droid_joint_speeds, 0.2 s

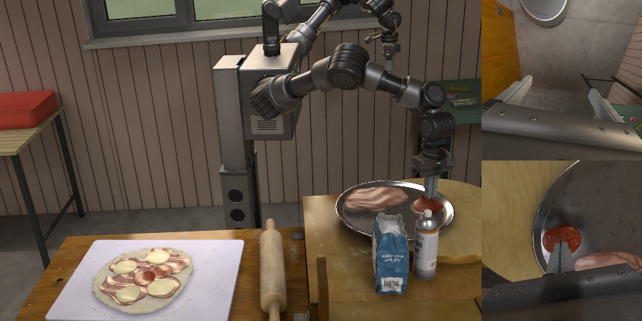R joints -52 145 18 78 -51 39 2, 567 -507 181, -3 -3 -100, -83 -56 4, 2. L joints 139 36 -125 110 -75 35 157, 478 296 308, 0 0 -100, 0 100 0, 110. Torso joints 767. Base. Camera 378 -1934 978, -22 88 -43, 98 20 -9

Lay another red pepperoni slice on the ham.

[0.47, -0.18, -0.05, 0.23, -0.22, 0.03, -0.17, 1.00, 0.01, -0.01, 0.01, 0.01, 0.00, 0.01, 0.02, 0.00, -0.002, 0.000, 0.000, 0.00]
